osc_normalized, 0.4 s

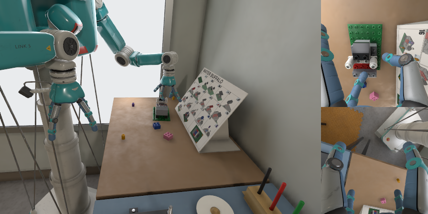R 273 -200 203, 0 1 -100, 0 100 1, 126, tips 0 -73 123, 72 0 123, 0 72 123, -72 0 123. L 425 349 105, 0 -1 -100, 46 89 -1, 43, tips 0 28 123, 96 0 109, 0 -28 123, -94 0 111. Base. Camera 624 -567 478, -22 88 -42, 96 27 6

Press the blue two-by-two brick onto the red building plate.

[0.000, 0.000, 0.000, 0.000, 0.000, 0.000, -1.00, 0.000, 0.000, 0.000, 0.000, 0.000, 0.000, 0.000, 0.000, 0.000, 0.000, 0.000, 0.000, -0.006, -0.308, 0.080, -0.010, 0.010, 0.479, 0.30, 0.000, 0.000, 0.000, 0.000, 0.000, 0.000, 0.000, 0.000, 0.000, 0.000, 0.000, 0.000, 0.000, 0.000, 0.000]
